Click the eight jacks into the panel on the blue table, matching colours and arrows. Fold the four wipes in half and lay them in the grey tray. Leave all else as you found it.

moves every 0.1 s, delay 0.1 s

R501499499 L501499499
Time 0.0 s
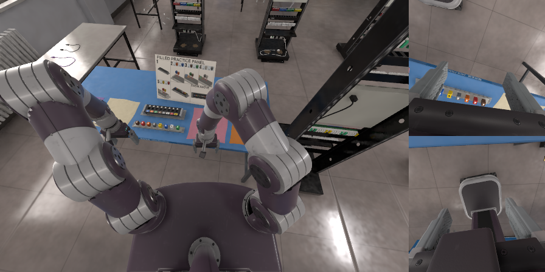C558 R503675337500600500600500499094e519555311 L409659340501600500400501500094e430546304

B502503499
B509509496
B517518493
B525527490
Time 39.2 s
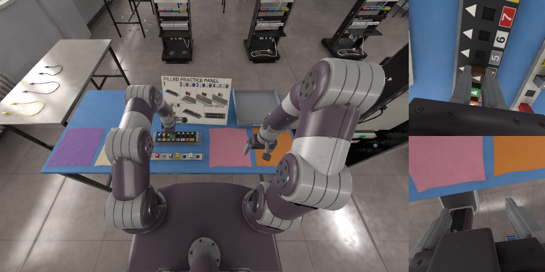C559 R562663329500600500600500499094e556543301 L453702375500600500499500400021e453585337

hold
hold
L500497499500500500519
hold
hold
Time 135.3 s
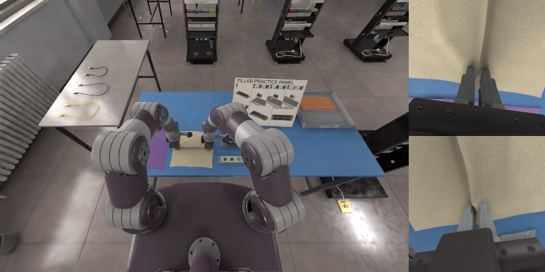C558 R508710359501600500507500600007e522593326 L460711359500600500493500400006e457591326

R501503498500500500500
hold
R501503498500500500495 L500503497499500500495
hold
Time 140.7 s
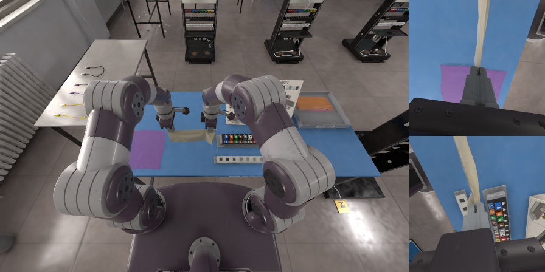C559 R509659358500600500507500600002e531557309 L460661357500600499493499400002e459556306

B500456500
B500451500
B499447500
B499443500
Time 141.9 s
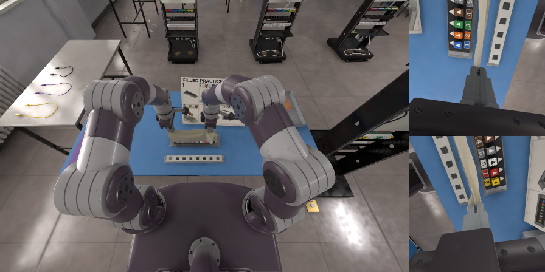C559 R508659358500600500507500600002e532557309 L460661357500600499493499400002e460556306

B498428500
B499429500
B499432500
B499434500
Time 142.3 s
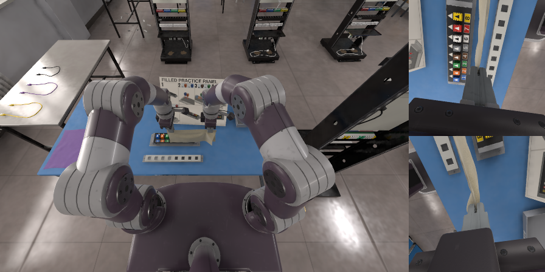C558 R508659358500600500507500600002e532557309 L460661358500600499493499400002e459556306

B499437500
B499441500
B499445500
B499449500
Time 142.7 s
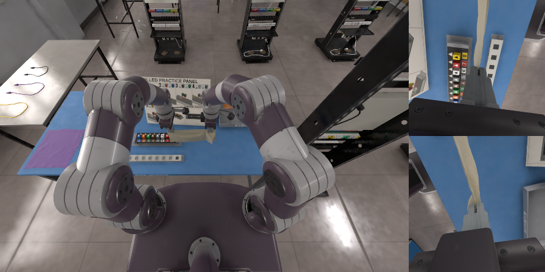C559 R508659358500600500507500600002e531557309 L460661357500600499493499400002e458556306

B500453500
B500458500
B499465500
B499471500
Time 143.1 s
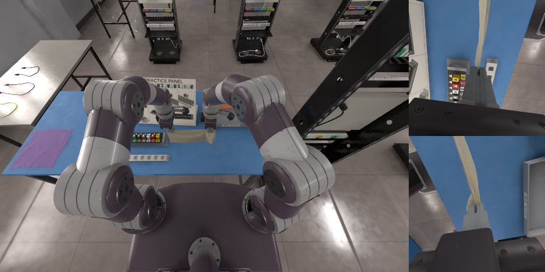C559 R508659358500600500507500600002e529557309 L460661357500600499493499400002e457556306

B500476500
B500482500
B500489500
hold
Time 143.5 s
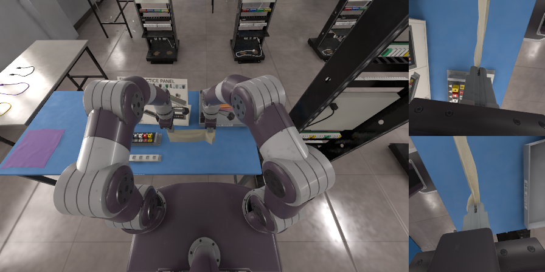C558 R508659358500600500507500600002e528557309 L460661358500600499493499400002e456556306

hold
hold
hold
hold
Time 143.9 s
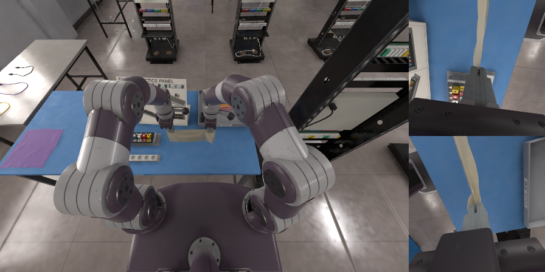C558 R508659358500600500507500600002e529557309 L460661358500600499493499400002e457556306

hold
R501499499 L501499499
hold
hold
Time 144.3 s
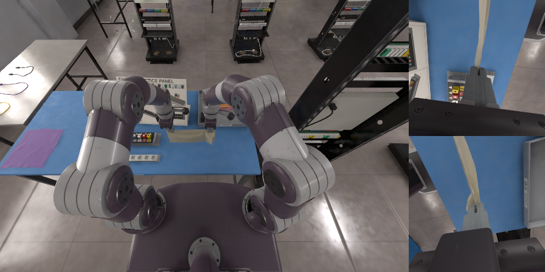C558 R508659358500600500507500600002e528557309 L460661357500600499493499400002e456556306

hold
hold
hold
hold
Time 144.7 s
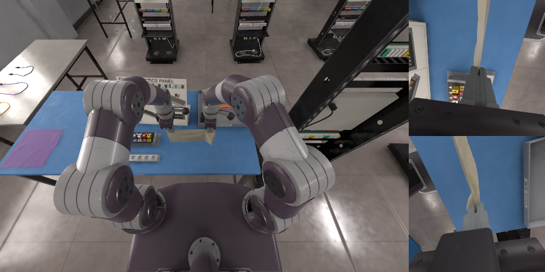C558 R508659358500600500507500600002e529557309 L460661357500600499493499400002e456556306

hold
hold
hold
hold
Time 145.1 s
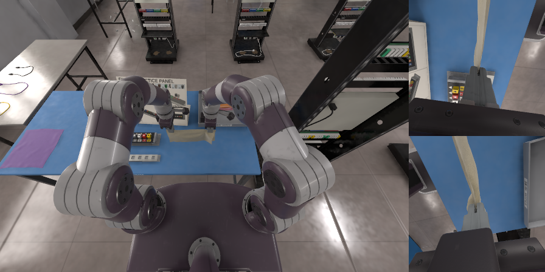C558 R508659358500600500507500600002e529557309 L460661357500600499493499400002e456556306

hold
hold
hold
R505499502503500500500 L504499502503500500500
R509500505506499500500 L509499505506500500500
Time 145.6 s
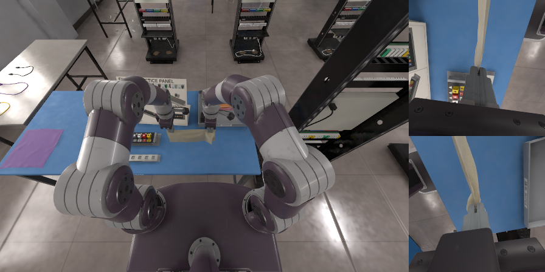C559 R508659358500600501507499600002e529557309 L460661358500600500493500400002e457556306

R512500507507499500500 L512499507507499500500
R515499509507500500500 L515499508507499499500
R518499511507500500500 L517500510507500499500
R519500512507500499500 L519500512507500500500
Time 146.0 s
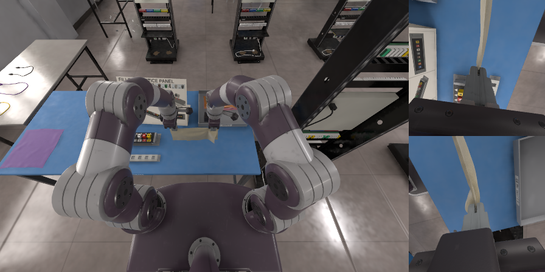C558 R514659362500599511506489599002e532556308 L466661361501600510494510401002e459556305

R521500514507500499500 L521499514508499500500
R523499515507499499500 L523499515508499499500
R525500516507499500500 L525499516507500499500
R527500517508500500500 L527499517507500500500
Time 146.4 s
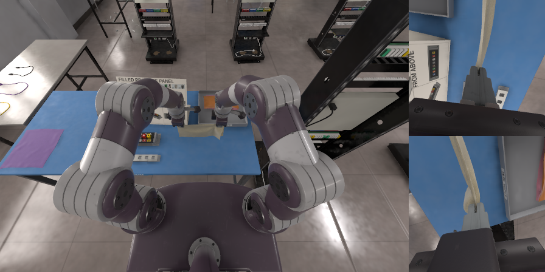C558 R523660369500598520505480598002e537556308 L475661368501598520495520402002e463558306

R529500519508500499500 L529500519508499500500
R530500520507500499500 L530499520508499499500
R531500521507500499500 L531499521508500499500
R531499522507500500500 L531499521507500500500
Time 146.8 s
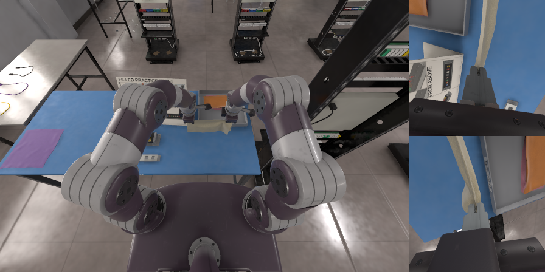C558 R534660376500596529505471596002e541557310 L486661375501596529496529404002e468560308

R531500523507499500500 L531499523507500500500
R530500525508499499500 L530500526508500499500
R528501528508500499500 L527500529508499499500
R524501532508500499500 L524500532508499499500
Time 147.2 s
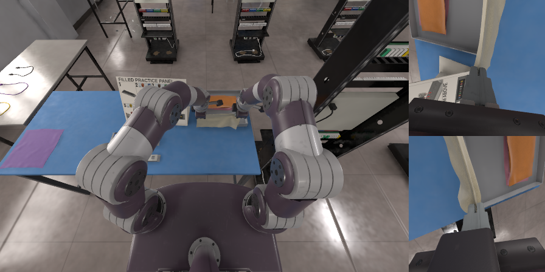C559 R548661387500592539503461592002e547560314 L499662385501592538496538408002e475566312

R519501535507500499500 L518501535508500499500
R514501537507500500500 L512501537508500500500
R507502538508500500500 L505501538508499500500
R502502537508500499500 L501502538508499500500
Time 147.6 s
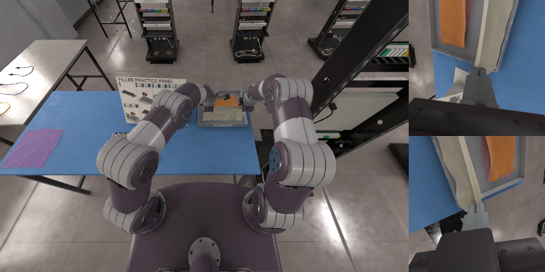C559 R557662404500587549503451587002e552569323 L508663402501587548497548413002e481578321

R499502536508499499500 L498502537508500500500
R498503535508499500500 L497503536508500500500
R498505533508500500500 L498505533508499499500
R499506531508500500500 L498507531508499500500
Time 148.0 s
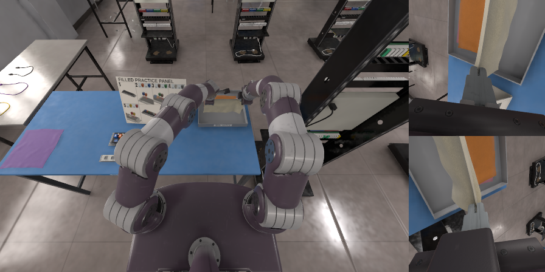C559 R557664420500582558502442582002e553579330 L509665418501582557498557418002e482589328

R499507529508500500500 L497508529508499500500
R498508526508500499500 L497508527508499500500
R498508523508500499500 L497508524508499500500
R498507521507499500500 L497508521508499500500
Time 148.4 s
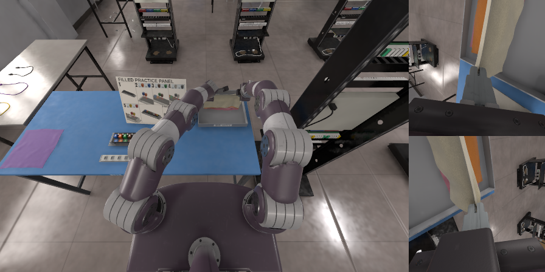C559 R557667431500576565501435576002e553588334 L509668429501577564499564423002e482599332

R498506519507499500500 L498506518508500500500
R498506516508500500500 L498506515508500500500
R498504513508500500500e499515502 L497505513508499500500e500523504
R498503509507500500500e500505504 L497503510507499500500e500519503
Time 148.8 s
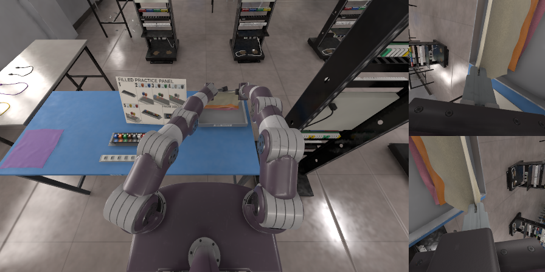C559 R557671440500569572501428569002e553599337 L509672438501569572499572431002e482611334

R498501504504500500500 L498501505505499500500e500513501
Le499507501
R498498499
L497498498500500500500
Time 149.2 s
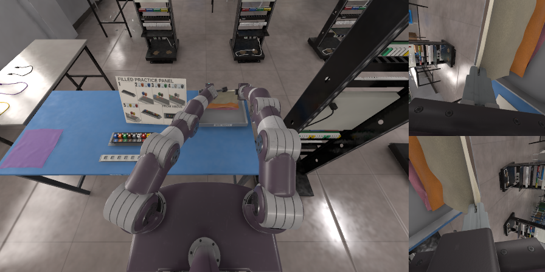C559 R557671443500565576500424565002e553600338 L509673441500564577500577436002e483615335

hold
hold
hold
hold
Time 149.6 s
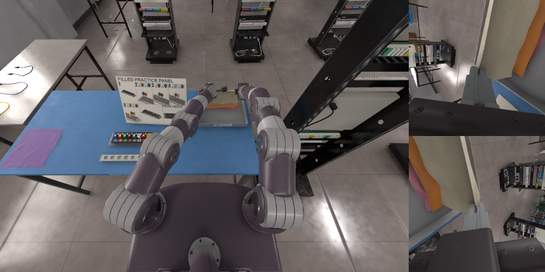C559 R557671444499565576500424565002e553600338 L509673441500565576500576435002e482615335

hold
hold
hold
hold
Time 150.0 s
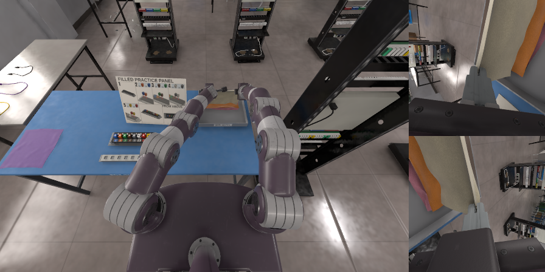C559 R557671444499565576500424565002e553600339 L509673441500565576500576435002e482615335

hold
hold
hold
hold
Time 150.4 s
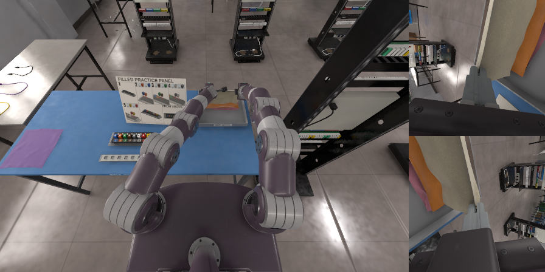C559 R557671444499565576500424565002e553600338 L509673441500565576500576435002e482615335

hold
hold
hold
hold
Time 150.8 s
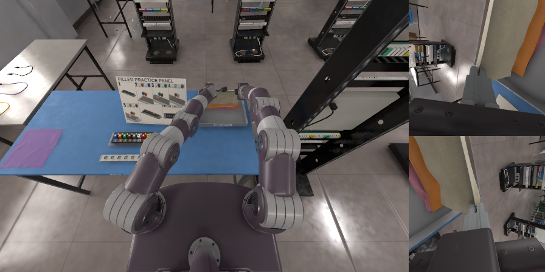C559 R557671444499565576500424565002e553600338 L509673441500565576500576435002e482615335

hold
hold
R500502497 L499502497499500500500
R500506496498500500500 L499506496498500500500
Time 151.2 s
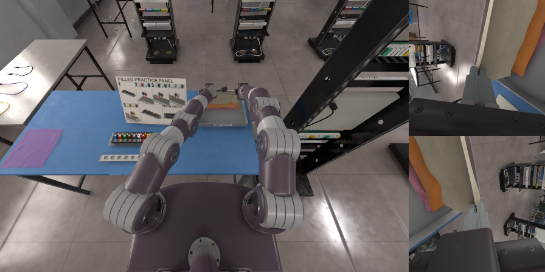C559 R557672443499565576500424565002e553600338 L509673441500565576500576435002e483615335

R500509495497500500500 L499509495498500500500
R500510495498500499500 L499510495498500500500
R500510494498500499500 L499510494497500500500
R499510492498500500500 L498511492497500500500
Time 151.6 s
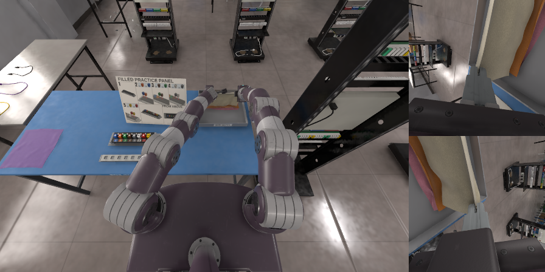C559 R557676442500568574500426568002e553601340 L509678440500568574500574432002e483617335

R499511489497500500500 L498510490498500500500
R500510488497500500500 L499511488498500500500
R500510486497500500500 L499510486497500500500
R500510485498500500500 L499511484497500500500
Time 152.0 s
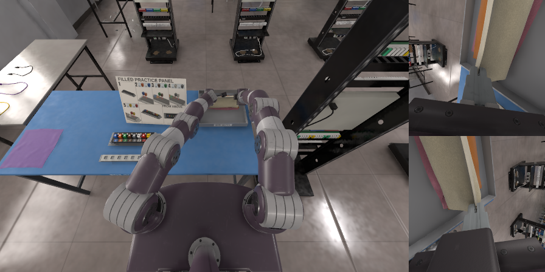C559 R557682438499571570500430571002e553602339 L509683435500571570500570429002e483617334

R500510484498500500500 L499510484497500500500
R500511483497500500500 L499510484497500500500
R500511483497500500500 L499510484497500500500
R500511483497500500500 L499511483497500500500
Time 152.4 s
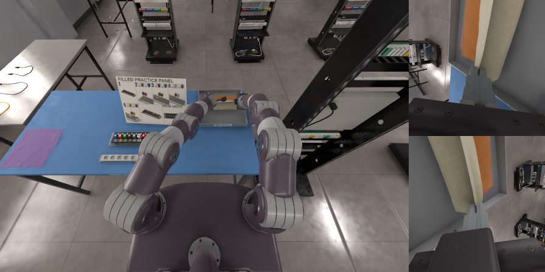C559 R557687431499574567500433574002e553603336 L509688429500574567500567426002e483615332

R500511483497500499500 L499511483
R500510483497500499500 L499511484498500500500
R499511483497500500500 L499511484497500500500
R500511484498500500500 L499511484497500500500
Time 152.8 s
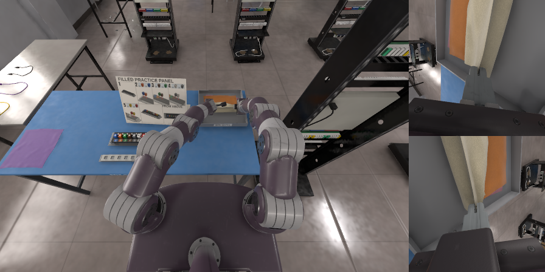C559 R557692425499577564500436577002e553604334 L509694422500577564500564423002e483615330

R500511484498500500500 L500510485497500500500
R500510485497500500500 L500510485497499500500
R500509485497500500500 L499509485497499500500
R499509486497500500500 L499510486497500500500
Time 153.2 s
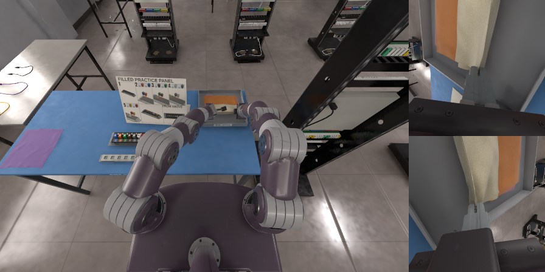C559 R557697419499579561500439579002e553605331 L509699416500579561500561421002e483615328

R499508487497500500500 L499509487497500499500
R500508487497500500500 L499508488497500499500
R500507488497500500500 L499507489497500500500
R499506489497500499500 L499507489497500500500
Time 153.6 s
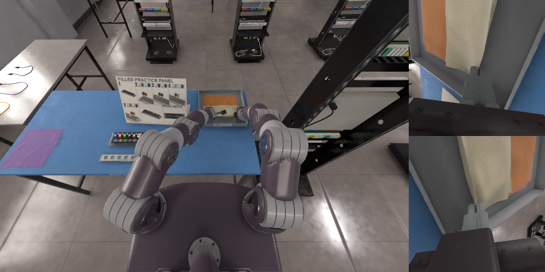C559 R557701414499581558500442581002e553606331 L509702412500581558500558419002e483615327

R499506490497500499500 L499505490497500500500
R500504492498500500500 L499504492497500500500
R500502495 L499502495
R500500497499500500500
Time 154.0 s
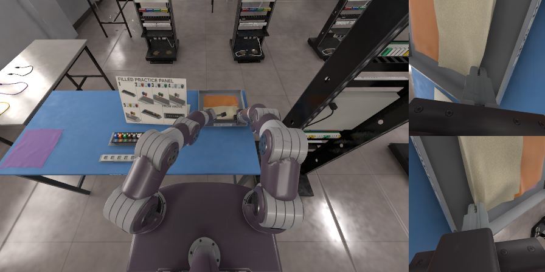C559 R557703411499583555500445583002e553605331 L509705409500584555500555416002e484614327

hold
hold
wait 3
R499498499 L498499498
hold
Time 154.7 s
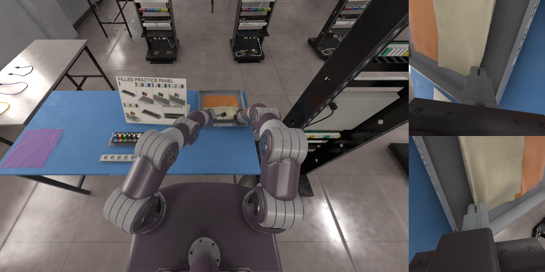C559 R557703411499584554500446584002e553605332 L508705408500584555500555416002e483614327

R499499498
hold
hold
hold
R500498499500500500510 L499498499500500500510
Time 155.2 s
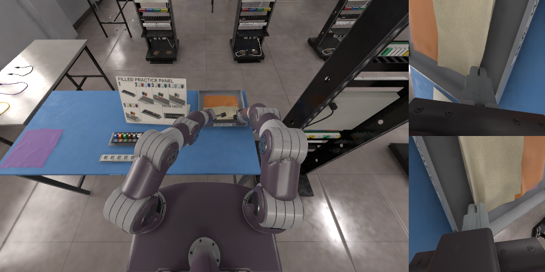C559 R557703411499584554500446584002e553605331 L508705408500584555500555416002e483614327

R500496499500500500515 L499497499500500500515
R499494497 L499494497499500500500
R499491495499500500504 L499491495498500500504
R499488493497500500500 L499488493498500500500
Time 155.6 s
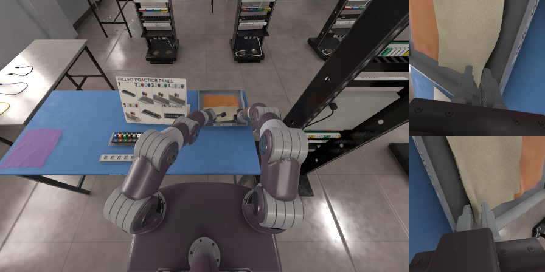C559 R557702410499584554500446584022e553602331 L508703408500584554500554416021e483611327

R500486491496500500504 L500486491497500500504
R500482489495500500500 L499483489495500500500
R500479487495500500505 L499479487494500500505
R500477486494500500500e501483502 L499477485493500500500e501469502
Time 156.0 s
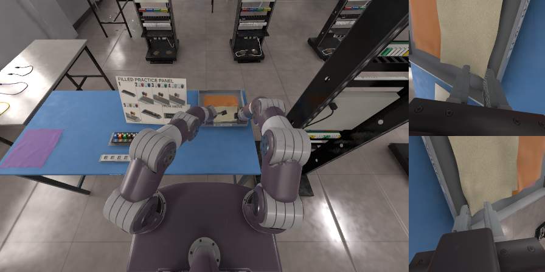C559 R557695407499587549500451587031e553590333 L508697404500587549500549413030e483601326

R500478486493500500500 L499478486493500500500
R500486490 L499486491
R499496495
R500499499 L500499499
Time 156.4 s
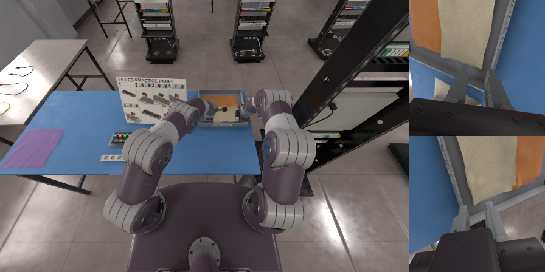C558 R557689403499590543500457590030e553585332 L508690400500590543500543410030e484594327

L500499499
R499498498499500500500 L499499498499500500500
R496497494496500500500 L496498494496500500500
R493497489493500499500 L493497489494500500500
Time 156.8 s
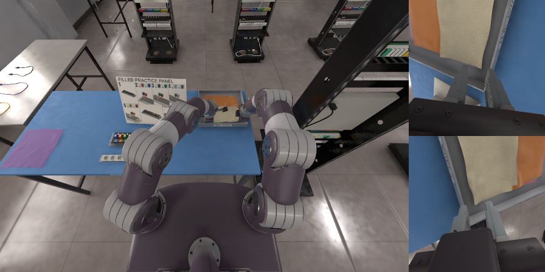C559 R557689402499591541500459591030e553584332 L508691400500591541500541409030e483593327

R491496484492500499500 L490496484493500500500
R489495481492501500503 L488496480492500500503
R486494477492501500500 L486495477491500500500
R484494474492500499500 L483494474491500500500
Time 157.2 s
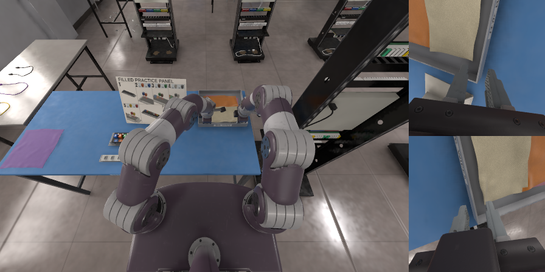C559 R553687395500595531500469595033e550579331 L504689393500595531500531405033e481587326

R481493473492499499500 L479494472492500500500
R477494472492500500500 L476494472492500500500
R473494472492500500500 L473495472491500500500
R470495473491500500503 L469496472491500500503
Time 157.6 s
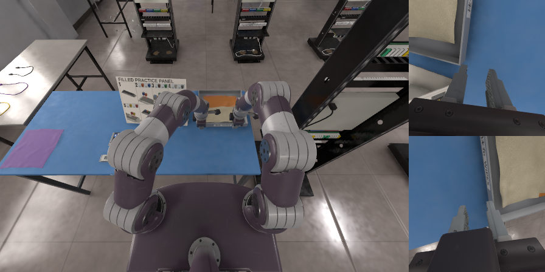C559 R544685384500598519500481598033e544574329 L495687382500598519500519402033e475579324

R466496475491500500500 L465497474492500500500
R463497476492500500500 L462497476492500500500
R461497480492500500500 L459498479491500501500
R459498483492500500500 L458499482491500501500
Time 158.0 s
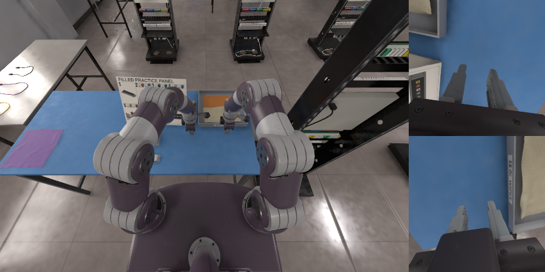C559 R529684373501600507500493600036e535572327 L479685371501600507500507400036e467574323

R459499485494500501500 L459500485494500500500
R460499486497500501503 L460499486497500501503
R462499487 L461499486499500501500
R465499487500500501504 L464499487
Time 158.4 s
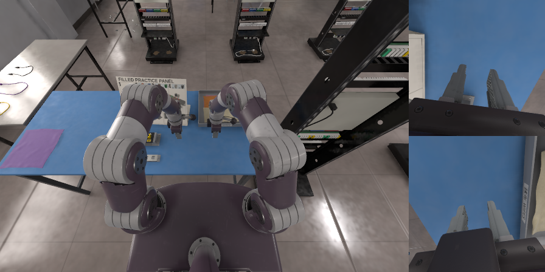C559 R512683367501600500500500600040e525573325 L462685365500600500500500400039e457571322

R468500488 L467500488
R471500490 L470500489
R475500492 L474499490
R478499492 L478498492500500501503
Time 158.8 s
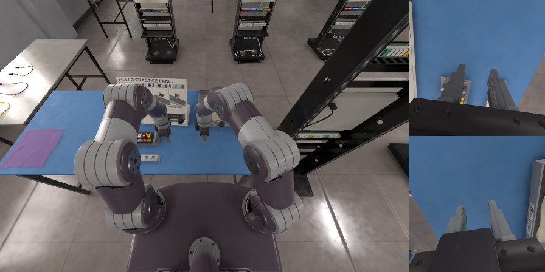C559 R498684363501600500500500600040e518574322 L448685361501600500500500400039e449570320

R483499493 L482499493
R487499495 L487500494
R493499497 L493499497
hold
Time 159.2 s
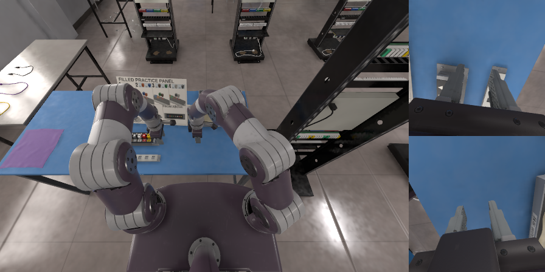C559 R491684361501600500500500600040e514574321 L441685358500600500500500400042e446569319

L501499499
hold
hold
hold
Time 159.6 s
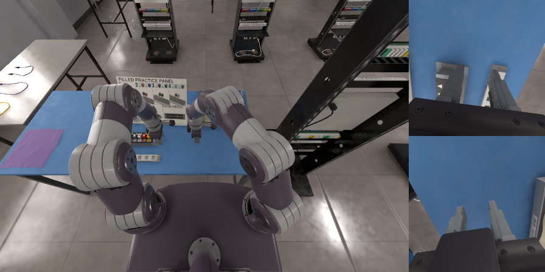C559 R491684361500600500500500600040e514574321 L441685358500600500500500400042e446569319

hold
hold
R502499500 L502499500
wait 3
B500501500
B500505500
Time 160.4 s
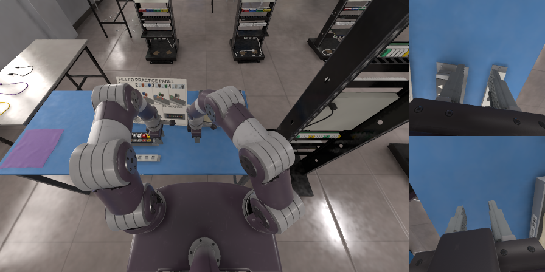C559 R491684361500600500500500600040e514574321 L441685358500600500500500400042e446569319

B500510500
R499500499 B500515500
B500520500
B500524500
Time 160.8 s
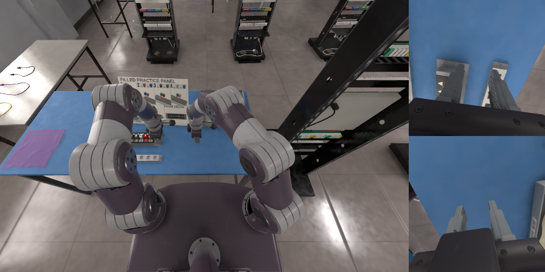C559 R491684361500600500500500600040e512575321 L441685358500600500500500400042e444569319

B500529500
B500534500
L500499499 B501538500
B501543500
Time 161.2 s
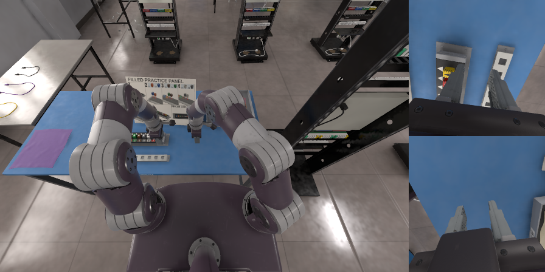C559 R491684361500600500500500600040e512575321 L441685358500600500500500400042e443569320

B500547499
B500551499
B500554500
B501557500
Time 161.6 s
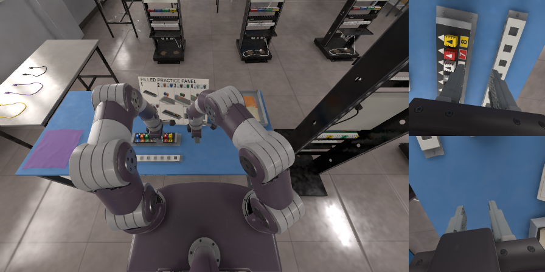C559 R491684361500600500500500600040e511575321 L441685358500600500500500400042e442569319

B501560500
B500563500
B500566500
B501568500
